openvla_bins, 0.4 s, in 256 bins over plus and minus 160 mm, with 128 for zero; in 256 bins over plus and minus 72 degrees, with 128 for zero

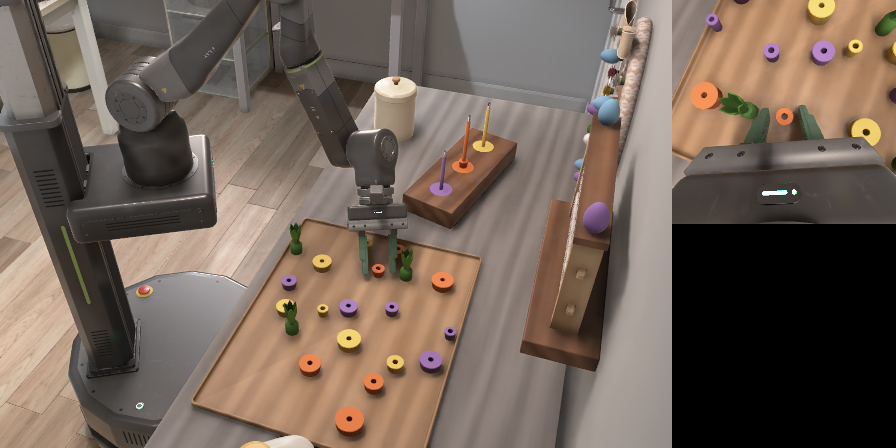R 81 82 1318, 5 100 8, -100 5 -5, 41. Base. Camera 934, -1 -77 -64

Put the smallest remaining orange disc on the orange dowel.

128 127 128 128 128 128 3 128 128 128
